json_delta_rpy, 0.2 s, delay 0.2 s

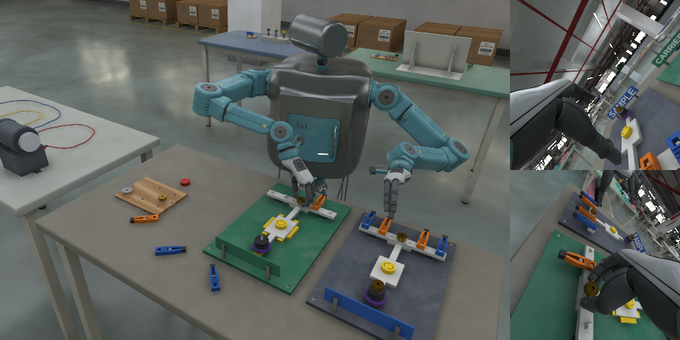R 471 28 50, 0 -1 -100, 63 77 -1, 32, tips 15 23 124, 24 70 125, 6 71 126. L 571 290 131, 70 8 -71, -71 19 -68, 96, tips 15 12 123, 21 -106 124, 4 -106 125. Base. Camera 1479 175 748, -82 -25 -51, -30 95 2

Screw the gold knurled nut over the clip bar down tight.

{"right": {"position": {"x": 1.6, "y": 0.4, "z": 0.4}, "rotation": {"roll": -0.1, "pitch": -0.1, "yaw": 15.7}}}
